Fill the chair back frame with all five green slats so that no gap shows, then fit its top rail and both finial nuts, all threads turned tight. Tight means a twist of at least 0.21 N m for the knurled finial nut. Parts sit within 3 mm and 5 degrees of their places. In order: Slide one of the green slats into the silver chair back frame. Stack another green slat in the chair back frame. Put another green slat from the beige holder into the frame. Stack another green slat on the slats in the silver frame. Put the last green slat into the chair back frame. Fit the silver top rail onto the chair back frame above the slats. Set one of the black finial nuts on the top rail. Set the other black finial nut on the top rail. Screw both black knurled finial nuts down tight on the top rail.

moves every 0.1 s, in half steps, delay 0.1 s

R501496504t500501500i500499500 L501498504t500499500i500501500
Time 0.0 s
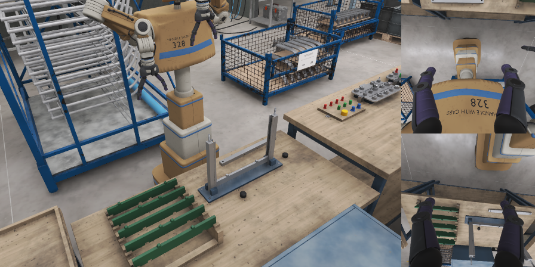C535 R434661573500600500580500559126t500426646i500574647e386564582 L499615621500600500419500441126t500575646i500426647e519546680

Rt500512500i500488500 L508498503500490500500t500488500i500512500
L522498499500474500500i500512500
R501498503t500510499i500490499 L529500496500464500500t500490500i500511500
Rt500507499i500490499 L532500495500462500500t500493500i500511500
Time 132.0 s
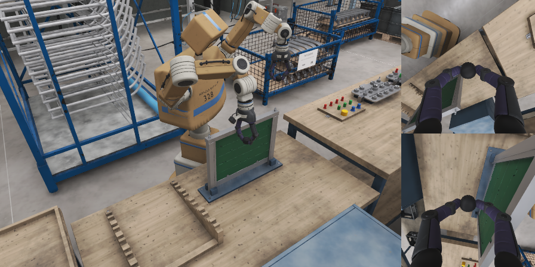C535 R538676495505600493433509573023t500480645i500519646e480599498 L592663602500600500600500501024t500520646i500480646e565592652

R518472549502464503500
R517478543502464503500
R516480541502464503500
R514480542502464503500
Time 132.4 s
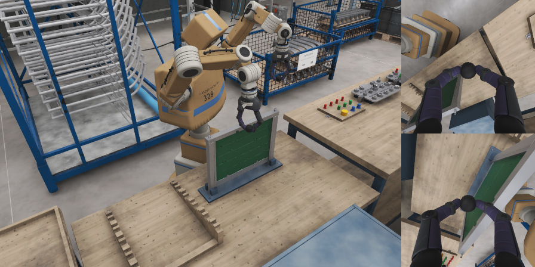C535 R542670505504600496415505552023t500480645i500519646e484596505 L592663602500600500600500501024t500520646i500480646e565592652

R513482541504466503500
R515482540504464503500
R514482538501464502500
R513480541501464502500
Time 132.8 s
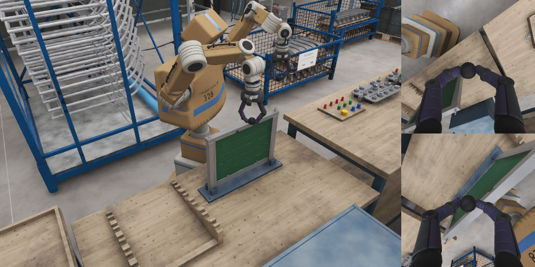C535 R546667513502600498404503528023t500480645i500519646e488594511 L592663602500600500600500501024t500520646i500480646e565592652

R513480541502466503500
R515480540502466503500
R510486531503472501500
R504492516503486501500
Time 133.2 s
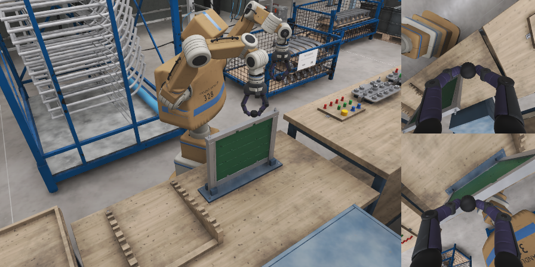C535 R549663521500600499400500503023t500480645i500519646e491592518 L593663602500600500600500501024t500520646i500480646e565592652

Lt500483493i500522492
hold
hold
R497498502 B500500497
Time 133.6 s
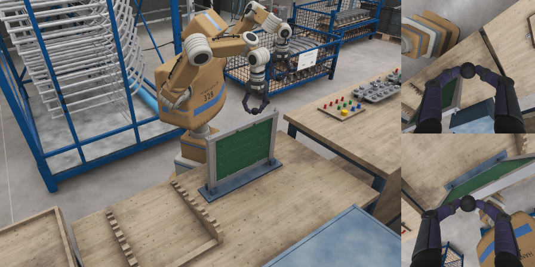C535 R550663522500600500400500499023t500480645i500519646e492592518 L593663602500600500600500501024t500519645i500479646e565592652

B500500487
B500500473
B500500459
B500500447
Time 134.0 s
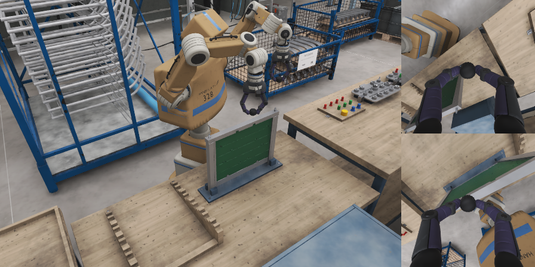C535 R545663519500600500400500505023t500480645i500519646e485592518 L592663596500600500600500495024t500519645i500479646e568592647

B499499437
B499499431
B500500427
B500500427
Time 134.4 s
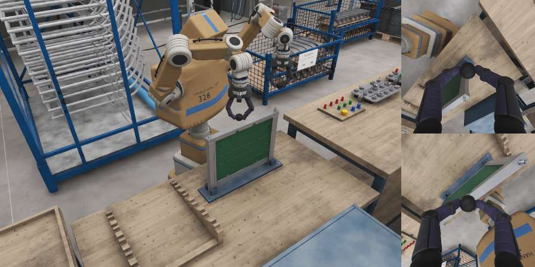C535 R526663509500600500403500524023t500480645i500519646e466592520 L587663576500600500597500476024t500519645i500479646e573592629

B499499431
B499499437
B500500446
B500500457
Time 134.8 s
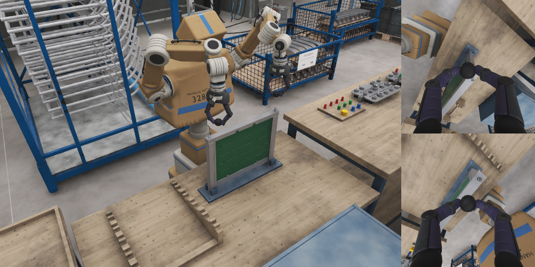C535 R505663503500600500410500543023t500480645i500519646e449592526 L578663556500600500590500457024t500519645i500479646e575592612

B500500471
B500500485
hold
hold
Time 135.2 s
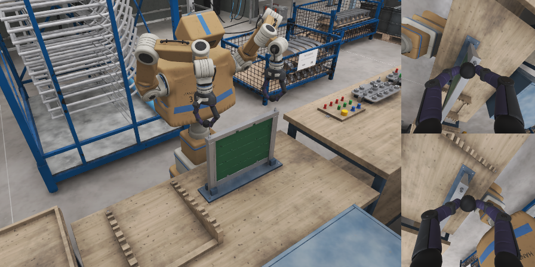C535 R497663502500600500413500549023t500480645i500519646e445592528 L574663550500600500587500451024t500519645i500479646e575592607

R503500499500470500500 L503500499500458500500e500504493 B500500500
R503504495500440500500 L503504495499416502500e503508488
R504506493497430501500e514504499 L504506493499400502500t500485494i500524491e503508488
R505504491498430499500e514506497 L504506493500398500500e498506487
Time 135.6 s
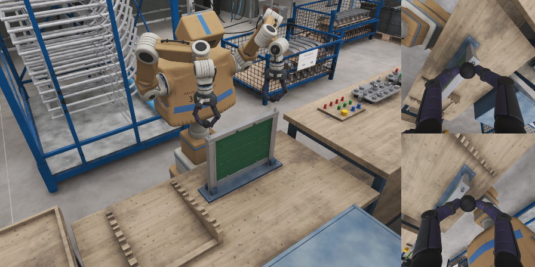C535 R498664501500600500403500523023t500480645i500519646e446592528 L575664549500600500599500488024t500519645i500479646e576593606

R506504494500430500500e513508494 L504504493500400500500e499508486
R504504493500428500500e514510492 L504504493498398499500e499508486
R504504493498430499500e513508494 L503504495500400500500e498506487
R504504493498430499500e513508494 L503506495500398500500
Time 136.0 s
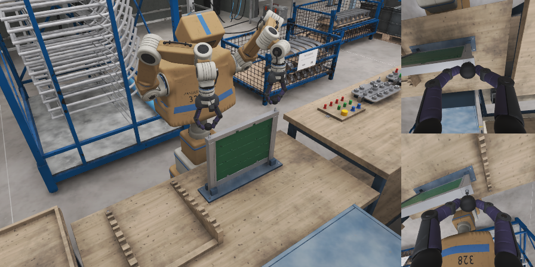C535 R499665499500600500404500471023t500480645i500519646e448593527 L576665547500600500580500560024t500519645i500479646e576594604

R502506497500430500500e512506496 L502506497500398500500e503508488
R501506498500428500500 L501506498500398500500e500504496
R501504503500430500500e505504496 L499504502498400499500e499502497
R498504503500428500500 L500504504498398499500
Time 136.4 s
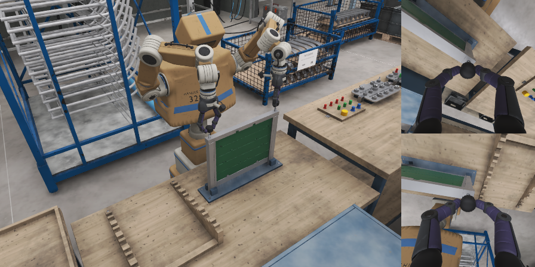C535 R500667498500600500432500427023t500480645i500519646e449593527 L577667545500600500518500598024t500519645i500479647e576595603

R499506502500428500500 L500504504500398500500e506506494
R499504502500434500500 L499504502499406502500
R498502503500458500500 L499502502500440500500
L498500503500480500500
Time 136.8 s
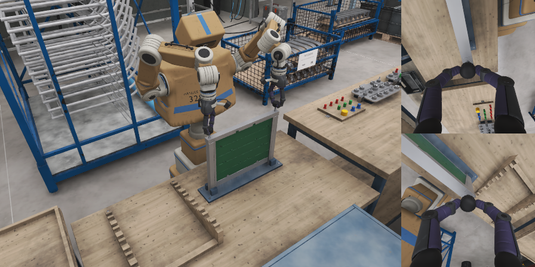C535 R500668498500600500475500403023t500480645i500519646e449593528 L577668545500600500450500587024t500519645i500479647e579597602

L496498502500496500500
hold
hold
R499502502 L498504503
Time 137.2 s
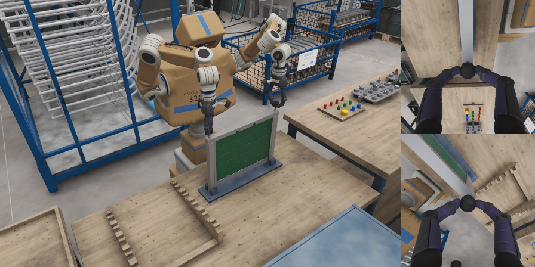C535 R500668498500600500477500403023t500480645i500519646e448593528 L577668546500600500446500584024t500519645i500479647e579597602

R499508502 L498510503
R499512502 L499512502
R499514502 L499514502
R498516503 L498514503
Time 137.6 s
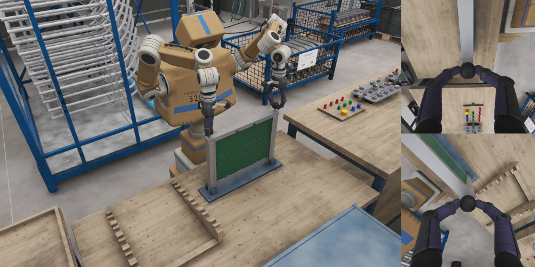C535 R500670498500600500477500403023t500480645i500519646e448594526 L577671545500600500447500585024t500519645i500479647e581598602

R498514503 L498514503
R499506502
hold
L498500503
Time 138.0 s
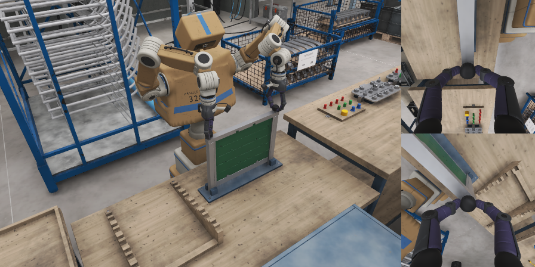C535 R500673498500600500477500403023t500480645i500519646e448594525 L577673545500600500447500585024t500519645i500479647e582599602

hold
R501498503500506500500t500516494i500476491 L498500503500508500500t500484494i500526489
R501498503500544500500t500517493i500475490 L498500503500546500500t500483493i500527488e487492502
R501498503498588499500 L500500504500590500500
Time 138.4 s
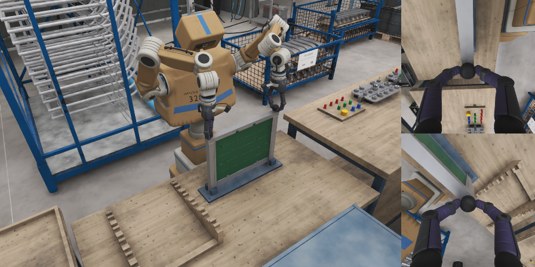C535 R500673498499600500464500407023t500480645i500520646e448595524 L577673545500600500459500591023t500519645i500480646e581598602

R499498502498608499500 L499500506500610500500
R499498502500612500500 L499500506500616500500
R499498502500612500500 L500500504500614500500e495500497
R499498502500612500500e504510489 L500500504500616500500e502506492
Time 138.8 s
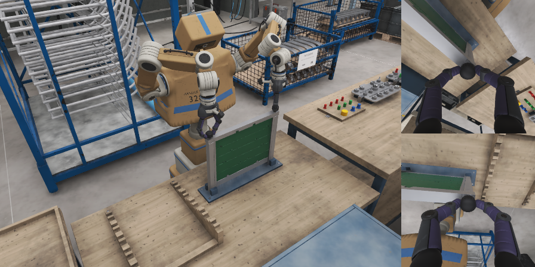C535 R500673498500600500407500463023t500480645i500520646e448598520 L577673546500600499541501591023t500519645i500480646e579596604

R499498502500610500500e504502498 L500500504500614500500
R499498502500612500500e504502498 L500500504501616498500e499502495
R499498502500610500500e503502499 L500500504501614498500e501508491
R499498502500612500500e504502500 L501500503500614500500
